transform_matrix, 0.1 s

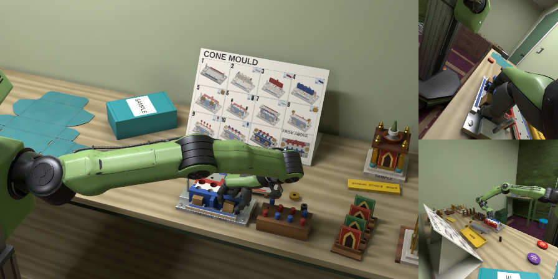R 370 -515 48, -1 26 -97, 2 97 26, 18, tips 15 24 124, 15 70 126, 7 45 62, -10 43 55. Base. Camera -882 -882 1180, 77 27 -57, 33 -94 1
matrix: -1.000 0.016 -0.005 0.370 0.014 0.966 0.259 -0.515 0.009 0.259 -0.966 0.048; gripper: 0.018; thumb: 0.015 0.024 0.124; index: 0.015 0.070 0.126; middle: 0.007 0.045 0.062; ring: -0.010 0.043 0.055
base: 0.000 0.000 0.000

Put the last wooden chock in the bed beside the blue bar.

matrix: -1.000 0.016 -0.004 0.369 0.015 0.966 0.258 -0.515 0.008 0.258 -0.966 0.048; gripper: 0.023; thumb: 0.015 0.021 0.124; index: 0.015 0.073 0.126; middle: 0.007 0.044 0.068; ring: -0.010 0.042 0.060
